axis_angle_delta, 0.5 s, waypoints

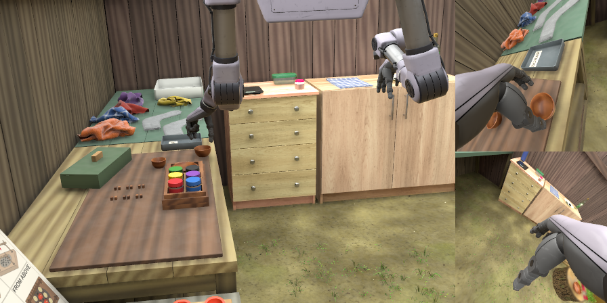R 430 -330 245, 0 0 -100, 100 0 0, 96, tips 15 -12 123, 26 105 124, 5 106 125, -16 106 122, -40 102 103. L 483 354 86, 0 0 -100, -61 -79 1, 78, tips 15 0 124, 25 -93 125, 5 -93 125, -11 -40 66, -27 -37 60. Base. Camera -1271 166 600, 95 5 -31, 3 -100 -5

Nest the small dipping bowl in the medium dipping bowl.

right position: 0.0 0.0 0.0; thumb: 0.0 0.0 0.0
left position: -0.2 0.0 -3.2; rotation: 0.21 -0.25 -0.95 0.4; gripper: 7.8; thumb: 0.0 0.1 0.1; index: 0.0 0.0 0.0; middle: 0.0 0.0 0.0; ring: 0.0 0.0 0.0; little: 0.0 0.0 0.1
base: 0.0 0.0 0.0
